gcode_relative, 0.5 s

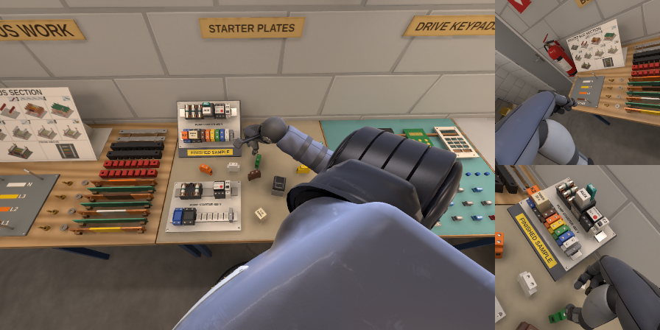R 422 -379 123, 0 1 -100, 95 -32 0, 15, tips 15 26 124, 15 68 125, 7 43 74, -10 40 66, -21 39 59. L 494 359 431, 0 0 -100, -100 0 0, 96, tips 15 12 123, 21 -106 124, 4 -106 125, -13 -107 122, -28 -104 102. Base. Head -44 57. Camera 100 -48 728, 39 -37 -84, -69 -72 0

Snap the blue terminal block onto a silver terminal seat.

T1 G91 G1 X21.8 Y-103.3 Z-23.0 A-0.4 B0.0 C16.7 S9.3
T1 M100 (thumb) 0.3 1.3 0.1
T1 M100 (index) 0.1 -2.6 0.4
T1 M100 (middle) -0.9 -0.1 -0.2
T1 M100 (ring) -0.5 0.1 0.1
T1 M100 (little) 0.3 0.0 0.2
